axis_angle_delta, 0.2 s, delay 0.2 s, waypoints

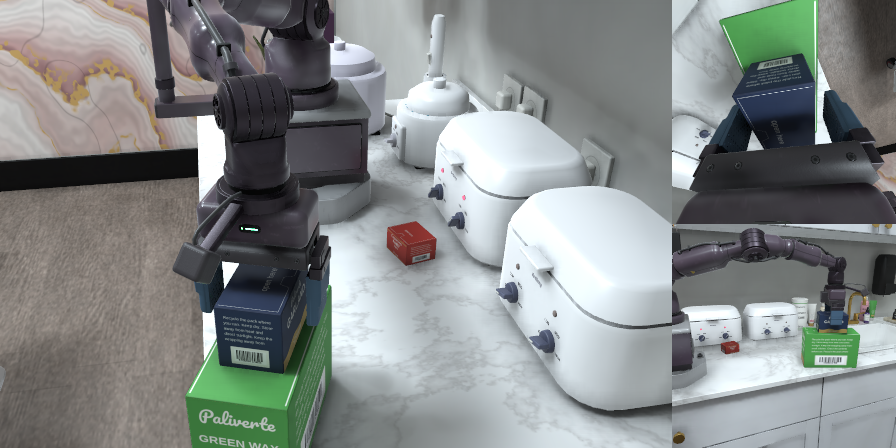R 546 -108 172, 0 0 -100, -37 -93 0, 88. Camera 1072 -139 535, -86 16 -48, 18 98 0

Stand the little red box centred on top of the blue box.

position: -0.4 0.3 3.2; rotation: -0.36 -0.91 -0.22 0.1
